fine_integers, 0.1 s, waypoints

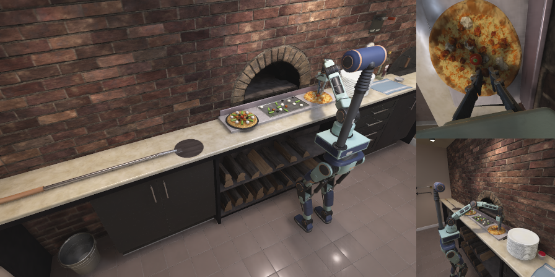R 583 -324 42, -1 0 -100, 98 18 -1, 20. Base. Camera -863 1353 1030, 75 -28 -60, -38 -92 -5
58264,-32370,4211,-20045,-24087,60,1968,0,0,0

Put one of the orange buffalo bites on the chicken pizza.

58285,-32316,4187,-20080,-24106,55,2672,33,-55,9
